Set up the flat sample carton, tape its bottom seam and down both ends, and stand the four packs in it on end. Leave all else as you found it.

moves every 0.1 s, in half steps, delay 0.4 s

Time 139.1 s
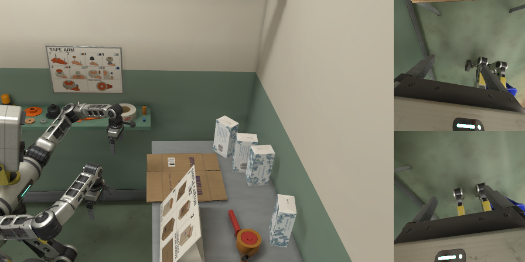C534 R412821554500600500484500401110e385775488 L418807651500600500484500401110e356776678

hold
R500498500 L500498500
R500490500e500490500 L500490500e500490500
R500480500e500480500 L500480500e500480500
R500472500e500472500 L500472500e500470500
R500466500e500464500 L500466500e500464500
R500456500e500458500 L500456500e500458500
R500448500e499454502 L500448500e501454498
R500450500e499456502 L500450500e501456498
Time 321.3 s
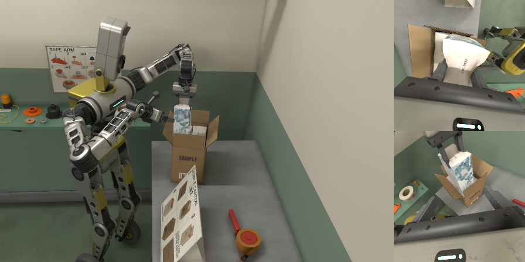C534 R479737621547557567582500443110e413730529 L501746653499599489401500513049e497705730

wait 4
L500512500
L500526500
L500536500
L500546500502500501500
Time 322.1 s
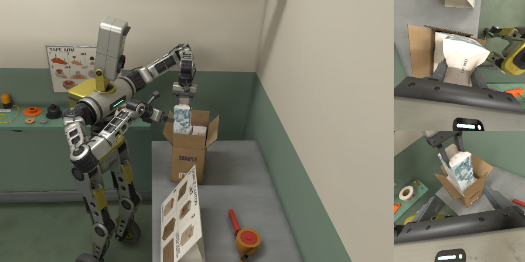C534 R479737621547557567582500443110e413730529 L501746653499599489401500513049e497705730

L501570498503500500500
L501592498e511526496
L502602497503500500500e513526492
L502604497503500500500e516530489
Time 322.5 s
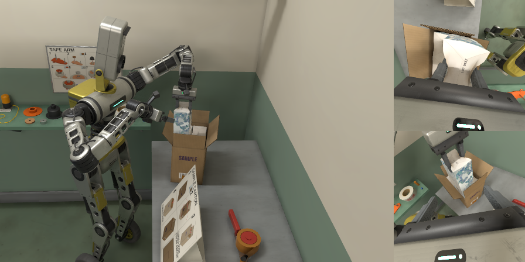C534 R479737621547557567582500443110e413730529 L501754653499599490401500513049e498708730

L501604496503500500500e518534486
L501600498e516532482
L501588498501500498500
L504576498502500497500
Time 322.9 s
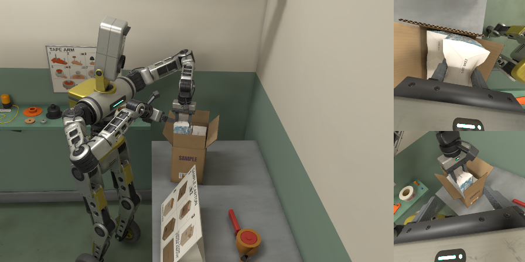C534 R479737621547557567582500443110e413730529 L502776652499600492401500513049e502714729

L502554497
L501536498500500500500
L502520501
L502514501500500500524
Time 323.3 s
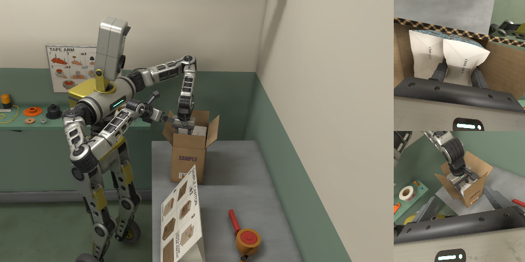C534 R479737621547557567582500443110e413730529 L502796652500600494401500513049e505721724

L506506499
L508500499
L504496501
L504496501
